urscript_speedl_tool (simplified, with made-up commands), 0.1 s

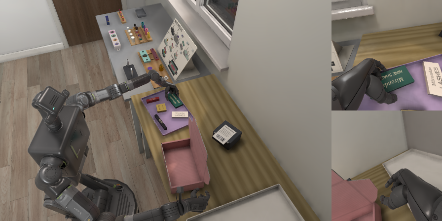R 148 1219 517, 27 55 79, 95 0 -32, 14, tips 15 26 124, 15 67 125, 7 43 74, -10 40 66, -22 39 59. L 18 1376 1304, 17 88 -45, -86 -9 -50, 51, tips 15 -2 124, 15 -92 125, 6 -43 74, -10 -41 66, -21 -39 60. Base. Camera 2304, -2 76 65, 100 2 0

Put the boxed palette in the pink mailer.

right: speedl(in_tool([0.000, 0.000, 0.000, 0.00, 0.00, 0.00]), a=5)
right: rq_move(218)
right: set_thumb([0.000, 0.000, 0.000])
right: set_index([0.000, 0.000, 0.000])
right: set_middle([0.000, 0.000, 0.000])
right: set_ring([0.000, 0.000, 0.000])
right: set_little([0.000, 0.000, 0.000])
left: speedl(in_tool([-0.001, 0.014, 0.002, 0.00, 0.00, 0.00]), a=5)
left: rq_move(121)
left: set_thumb([0.000, 0.000, 0.000])
left: set_index([0.000, 0.000, 0.000])
left: set_middle([0.000, 0.000, 0.000])
left: set_ring([0.000, 0.000, 0.000])
left: set_little([0.000, 0.000, 0.000])
set_base([0.000, 0.000, 0.00])
